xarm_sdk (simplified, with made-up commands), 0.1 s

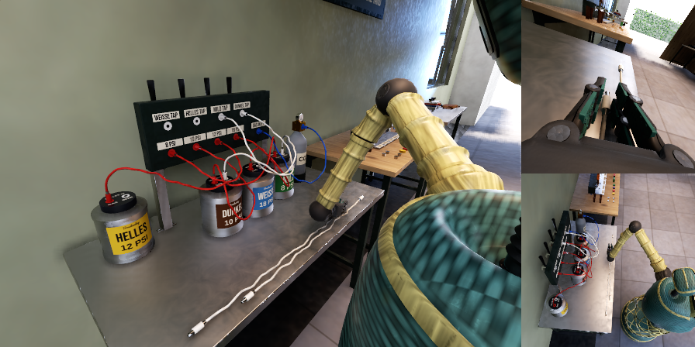R 611 -652 32, 14 -94 -31, -99 -15 0, 20. Base. Camera 81 315 638, 69 -61 -39, -66 -75 0
arm.set_servo_cartesian([610.9, -652.1, 32.2, -179.7, -72.1, -81.8])
arm.set_gripper_position(154)
base.move(0.0, 0.0, 0.0)

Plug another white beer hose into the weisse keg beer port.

arm.set_servo_cartesian([610.7, -651.9, 27.7, -179.7, -72.0, -81.4])
arm.set_gripper_position(223)
